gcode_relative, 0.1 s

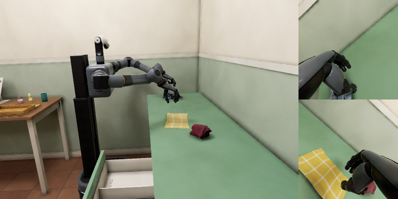R 569 -317 967, 6 1 -100, 100 7 6, 32, tips 17 23 123, 26 71 124, 6 71 124, -13 40 67. L 639 231 947, 5 -1 -100, -100 6 -5, 48, tips 17 -15 124, 26 -79 125, 6 -80 124, -13 -41 67. Base. Camera 366 -1622 1338, 4 96 -26, 100 -5 -4

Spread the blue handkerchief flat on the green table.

T1 G91 G1 X0.0 Y0.0 Z0.0 A0.0 B0.0 C0.0 S32.5
T2 G91 G1 X3.6 Y22.4 Z1.3 A0.0 B0.5 C0.2 S47.3
